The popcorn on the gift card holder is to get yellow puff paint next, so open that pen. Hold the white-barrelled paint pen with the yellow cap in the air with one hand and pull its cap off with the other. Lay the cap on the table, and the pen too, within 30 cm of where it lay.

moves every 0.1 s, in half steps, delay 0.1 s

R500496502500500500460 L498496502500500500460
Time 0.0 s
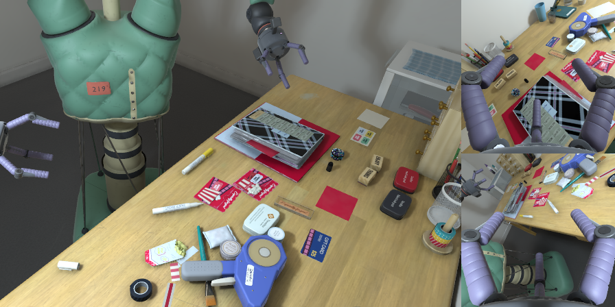C538 R426630400593531520515516402102e355545444 L554618487533536413410485460102e525510550

R507500509500498502460 L496500500502500504460
R523502520498494506460 L490504499507502509460
R543508535497490514500 L482508497513504517500
R564514549496486520460 L474512494518504523460
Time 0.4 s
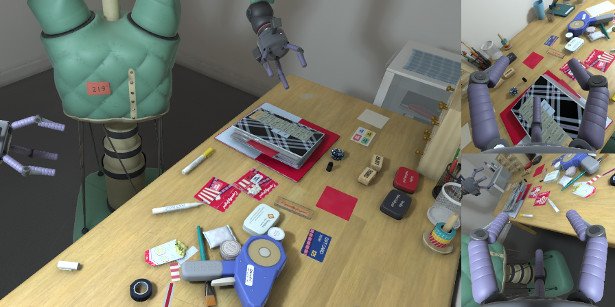C538 R428631402592533521517515403084e356545444 L553618487531539413410483460085e525509550

R580518562496484524470 L469518492522504532468
R591522569494482526500 L467520491525506534500
R595522573494480528500 L465522491527506536500
R597526576494478530500 L463522491527506538500
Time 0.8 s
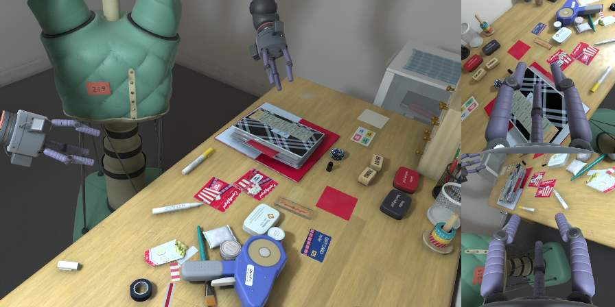C538 R442634412584545529524516404056e365539445 L548622485520554418413472460044e521504549

R597528576494478530500 L461522491527506538500
R595528573494478530500 L461520491527508538500
R595530575494480528500 L461520491527508538500
R593532575494480528500 L461520491529506538500
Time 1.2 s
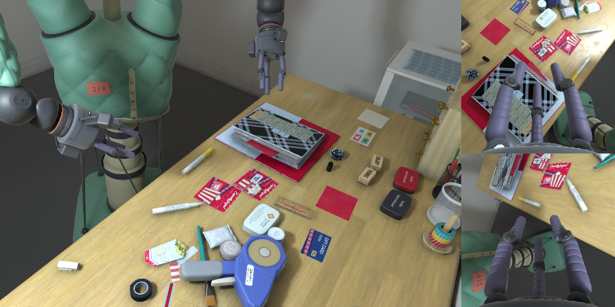C538 R461640426569562538535518408044e384535446 L541627483500571430420458457044e520501546

R593536575494480528500 L461522491529506538500
R591538573494478528500 L461522491529506538500
R589542573494478530500 L463522491527506538500
R585548571494480530500 L463522491527506538500
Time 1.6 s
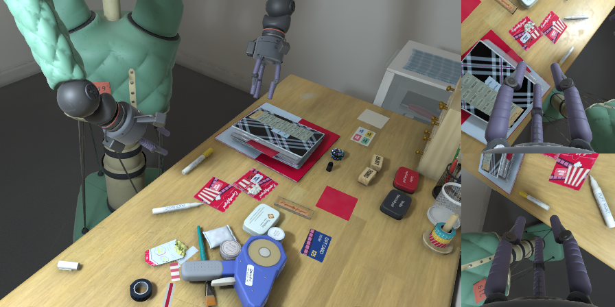C538 R475646437554572543542521412044e397535448 L535630481483579441428449453044e523501543

R577552566494482528500 L464522493525506536500
R564556559494482524500 L466520493524506534500
R547552546496486520500 L474518496520504528500
R529544534497488514500 L480512498516504521500
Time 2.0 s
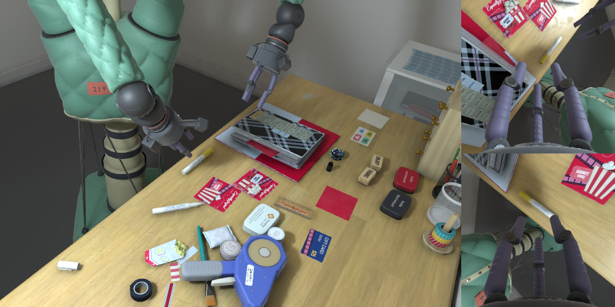C538 R489657449535582546548527417044e419542453 L529635479463581455438442447044e530506536

R514530521497494508500 L488508501511502513500
hold
hold
R498498502500500500500
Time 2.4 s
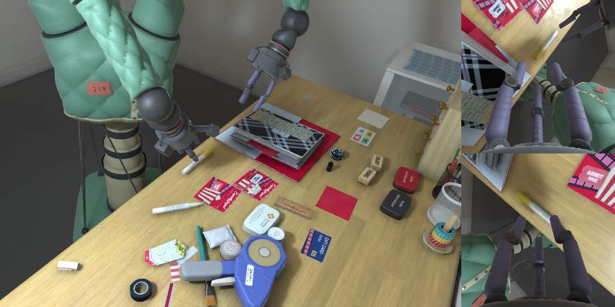C538 R492661451530583546550528418044e423545454 L528637479457581460441441444044e531508534

hold
hold
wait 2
R496494502 L496494500
R494494504 L494492500
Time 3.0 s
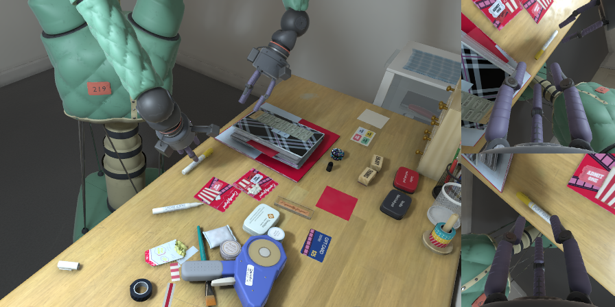C538 R492661452530583546550528418044e423545454 L528637479457581460441441444044e531508534

hold
hold
hold
hold
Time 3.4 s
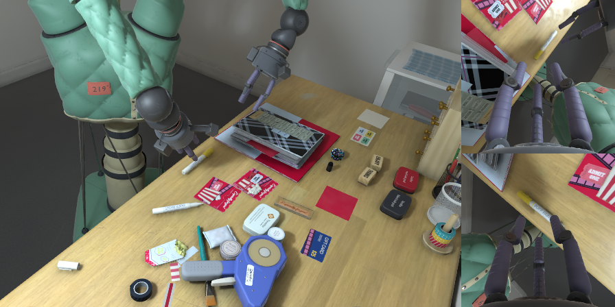C538 R491661452530583546550528418044e423544454 L528636479458581460441441444044e531507534

R502506504500500500494
R505520508
R509536515500498500500
R511548517
R511548517
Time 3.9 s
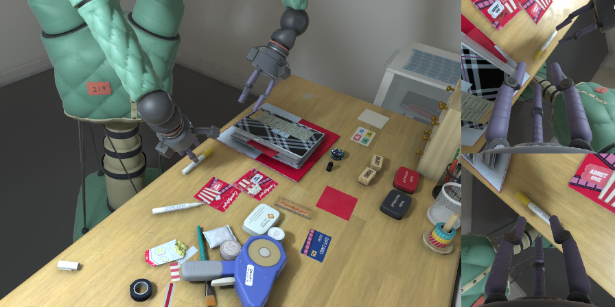C538 R492664453530583547550528418038e424547454 L527636479458581460441441444044e531507534

R509542515
R505530512
R503520508
R502510506
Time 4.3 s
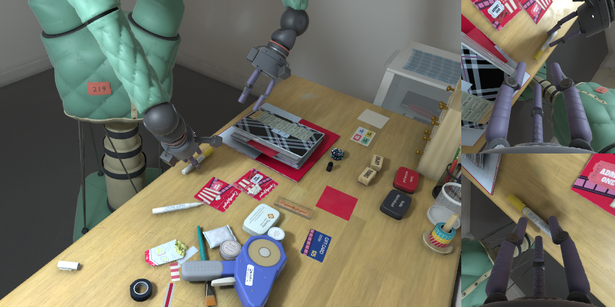C538 R494672455529583547550528418038e427553454 L528636479458581460441441444044e531507534

R500506504498500500462
hold
R498500502
hold
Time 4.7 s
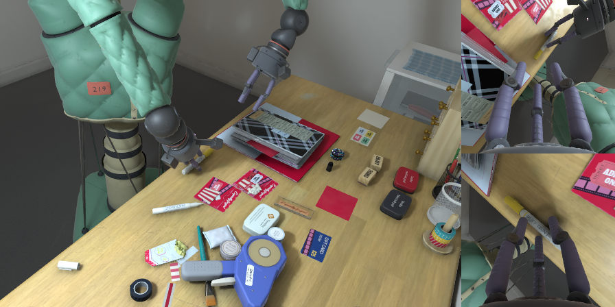C538 R495674456530584546550527418038e428555454 L528636479458581460441441444044e531507534

hold
hold
hold
hold
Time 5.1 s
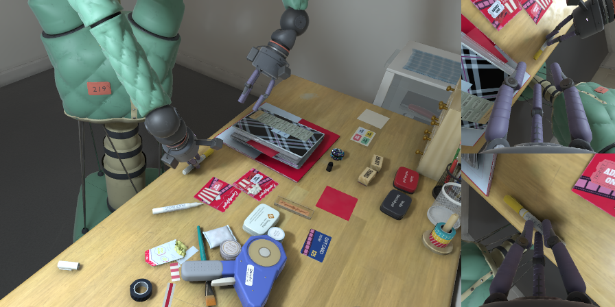C538 R494674456529584546550527418017e428555454 L528636479457581460441441444044e531507534

hold
R498486502 L488500493
R498472500 L475502482
R496450496500506500500 L460508467
